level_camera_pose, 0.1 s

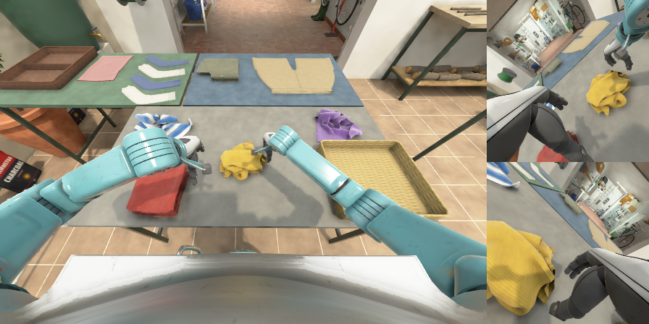R 103 557 422, 0 100 0, -2 0 100, 60, tips 15 9 124, 21 84 125, 4 85 126. L -140 415 271, 0 100 0, 0 0 -100, 96, tips 15 12 123, 21 -106 124, 4 -106 125. Base. Head 0 56. Camera 1432, 0 83 56, 100 0 0
R526639355500600500498500600060t500500500i500500500m500500500 L465604318500600500500500400096t500500500i500500500m500500500 B500500500 E500500

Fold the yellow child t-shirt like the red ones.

R525642356500600500498500600060 E500499
